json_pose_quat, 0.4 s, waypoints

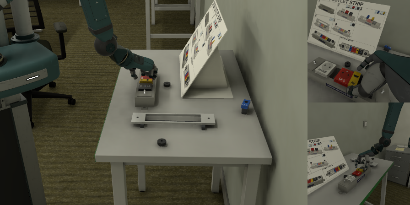R 80 542 923, -39 33 -86, 64 77 0, 34, tips 16 13 124, 16 81 126, 7 44 66. Base. Camera 1156 -211 1536, -71 52 -48, 60 80 -2
{"arm": {"position": [0.080, 0.542, 0.923], "rotation": [0.248, -0.327, -0.907, -0.091], "gripper": 0.034, "thumb": [0.016, 0.013, 0.124], "index": [0.016, 0.081, 0.126], "middle": [0.007, 0.044, 0.066]}, "base": [0.000, 0.000, 0.000]}

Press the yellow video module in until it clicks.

{"arm": {"position": [0.061, 0.519, 0.911], "rotation": [0.249, -0.313, -0.913, -0.086], "gripper": 0.035, "thumb": [0.016, 0.012, 0.124], "index": [0.015, 0.081, 0.126], "middle": [0.007, 0.043, 0.073]}}
